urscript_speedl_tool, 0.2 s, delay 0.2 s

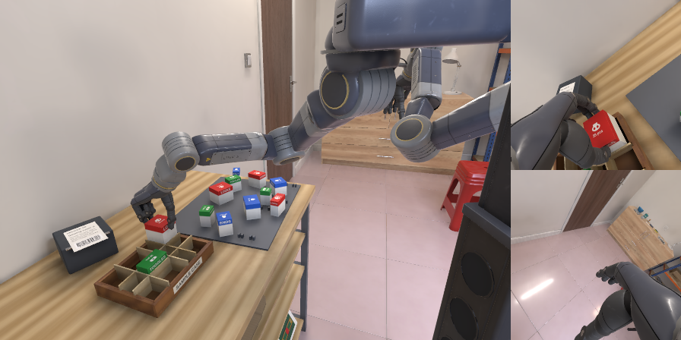R 463 201 972, 0 100 0, 2 0 100, 96, tips 15 -12 123, 21 106 124, 4 106 125, -13 107 122, -28 104 102. L -269 385 638, -1 100 1, 92 1 -39, 53, tips 15 -12 124, 23 -80 126, 6 -81 125, -10 -42 56, -22 -42 51. Base. Camera 1259, -2 37 93, 100 5 0

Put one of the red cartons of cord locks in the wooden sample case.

speedl(in_tool([0.000, 0.000, 0.000, 0.00, 0.00, 0.00]), a=5) # right
rq_move(0) # right
set_thumb([0.000, 0.000, 0.000]) # right
set_index([0.000, 0.000, 0.000]) # right
set_middle([0.000, 0.000, 0.000]) # right
set_ring([0.000, 0.000, 0.000]) # right
set_little([0.000, 0.000, 0.000]) # right
speedl(in_tool([0.003, -0.002, 0.026, 0.00, 0.00, 0.00]), a=5) # left
rq_move(154) # left
set_thumb([0.000, 0.000, 0.000]) # left
set_index([0.000, 0.000, 0.000]) # left
set_middle([0.000, 0.000, 0.000]) # left
set_ring([0.000, 0.000, 0.000]) # left
set_little([0.000, 0.000, 0.000]) # left
set_base([0.000, 0.000, 0.00])
